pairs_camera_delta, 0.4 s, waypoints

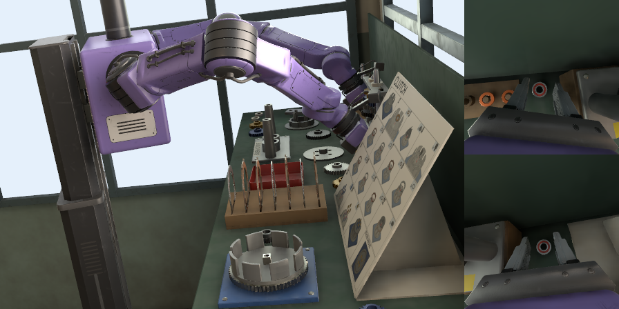R 361 11 1357, 78 61 13, -8 31 -95, 48. L 412 -87 1661, 61 79 7, -34 33 -88, 48. Base. Camera 1341, -13 -94 -30

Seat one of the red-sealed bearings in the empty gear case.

R: position x=+0 y=+5 z=+1 rotation rx=+0.0 ry=+0.3 rz=-0.1 | L: position x=+4 y=+21 z=+7 | base forward=+0 left=+0 turn_left=+0.0
